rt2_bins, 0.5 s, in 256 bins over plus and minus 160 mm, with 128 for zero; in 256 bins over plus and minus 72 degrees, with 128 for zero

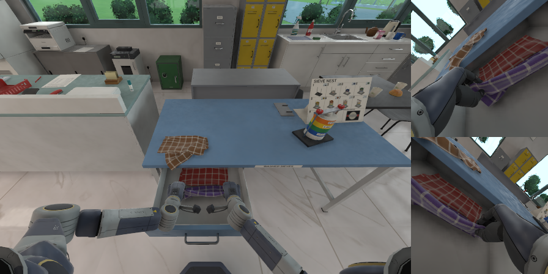R 467 -104 737, 28 0 -96, 96 0 28, 0, tips 13 44 124, 22 54 126, 3 55 126, -12 47 122, -28 49 109. L 468 120 737, 29 0 -96, -96 0 -29, 0, tips 19 -49 120, 26 -60 126, 4 -56 125, -13 -52 122, -27 -53 109. Base. Head 0 44. Camera 115 0 1478, 72 0 -70, 0 -100 0

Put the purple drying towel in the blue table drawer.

0 100 128 111 128 145 128 255 128 128 128 128 128 128 128 128 128 128 128 128 128 128 128 100 128 110 128 146 128 255 128 128 128 128 128 128 128 128 128 128 128 128 128 128 128 128 128 128 128 128
